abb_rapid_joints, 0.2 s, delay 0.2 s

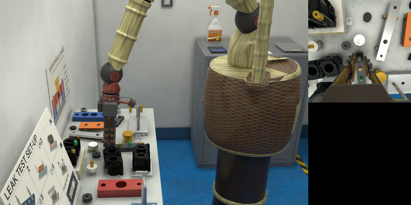R joints -40 37 36 83 -4 21 22, 488 382 897, 7 2 -100, 37 -93 0, 23. Torso joints 399. Camera -85 1485 1611, 30 -86 -41, -94 -33 0
MoveAbsJ [-40.4,37.1,35.6,82.6,-4.0,20.7,22.1], vmax, fine, tool0;
g_MoveTo 22.7;
Set_torso [398.8];

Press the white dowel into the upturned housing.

MoveAbsJ [-40.2,37.4,35.6,82.4,-2.6,20.4,20.1], vmax, fine, tool0;
g_MoveTo 0.0;
